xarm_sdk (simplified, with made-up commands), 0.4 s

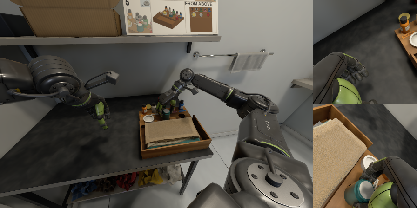R 439 -339 64, 1 1 -100, 28 96 1, 37, tips 15 20 125, 24 72 125, 6 71 125, -10 43 56, -22 42 51. L 439 -46 160, -16 -6 -99, -96 25 14, 46, tips 15 -16 124, 21 -77 125, 4 -78 125, -13 -78 122, -28 -80 109. Base. Head -33 35. Camera 95 -50 444, 68 -45 -58, -55 -84 0
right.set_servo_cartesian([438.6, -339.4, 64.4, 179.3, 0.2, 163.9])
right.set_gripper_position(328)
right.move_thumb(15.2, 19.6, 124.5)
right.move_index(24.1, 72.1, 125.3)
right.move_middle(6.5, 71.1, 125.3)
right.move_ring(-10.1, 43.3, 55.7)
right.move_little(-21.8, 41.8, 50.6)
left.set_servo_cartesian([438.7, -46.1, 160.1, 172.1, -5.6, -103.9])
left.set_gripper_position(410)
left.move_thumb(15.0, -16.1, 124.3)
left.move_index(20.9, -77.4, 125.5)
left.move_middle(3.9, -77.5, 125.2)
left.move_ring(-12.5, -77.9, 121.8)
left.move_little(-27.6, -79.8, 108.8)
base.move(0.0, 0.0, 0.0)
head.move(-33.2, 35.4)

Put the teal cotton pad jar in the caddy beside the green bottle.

right.set_servo_cartesian([438.5, -339.8, 59.7, 179.3, 0.2, 163.9])
right.set_gripper_position(195)
right.move_thumb(16.8, 37.5, 121.1)
right.move_index(22.8, 63.7, 123.5)
right.move_middle(6.3, 63.2, 123.0)
right.move_ring(-10.2, 43.0, 55.6)
right.move_little(-21.3, 41.8, 50.5)
left.set_servo_cartesian([438.5, -46.1, 160.2, 172.1, -5.6, -103.9])
left.set_gripper_position(409)
left.move_thumb(15.1, -15.9, 124.4)
left.move_index(20.8, -78.1, 124.9)
left.move_middle(4.0, -77.9, 125.3)
left.move_ring(-12.8, -77.5, 121.9)
left.move_little(-27.8, -79.3, 109.0)
head.move(-33.1, 35.4)
